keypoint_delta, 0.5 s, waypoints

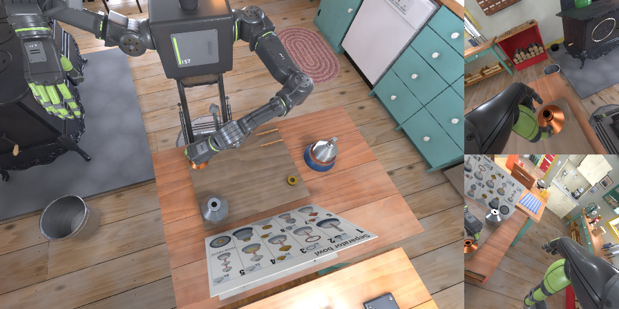R -391 445 387, 0 100 0, 19 0 -98, 96, tips 15 -12 123, 21 106 124, 4 106 125, -13 107 122, -28 104 102. L -116 749 376, -10 96 26, 93 0 37, 32, tips 15 -14 124, 15 -79 126, 7 -43 74, -10 -40 66, -21 -39 60. Base. Camera 827, 1 90 44, 100 -1 0

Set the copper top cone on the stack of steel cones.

R502500501499499499499499499 L499510501495500497503500500t500498500i500502500m500500500r500501499l500500500 B500500500
